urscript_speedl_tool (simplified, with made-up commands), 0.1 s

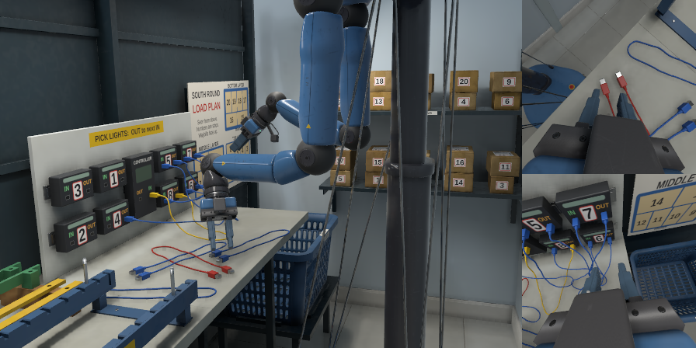R -96 247 1847, -66 71 23, 33 0 94, 34. L -114 428 1275, 10 84 -53, -98 -1 -20, 34. Base. Camera 495, 0 19 98, 100 3 0

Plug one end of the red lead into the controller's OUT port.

right: speedl(in_tool([0.000, 0.000, 0.000, 0.00, 0.00, 0.00]), a=5)
right: rq_move(163)
left: speedl(in_tool([-0.015, -0.013, 0.021, 0.12, 0.00, -0.14]), a=5)
left: rq_move(163)
set_base([0.000, 0.000, 0.00])
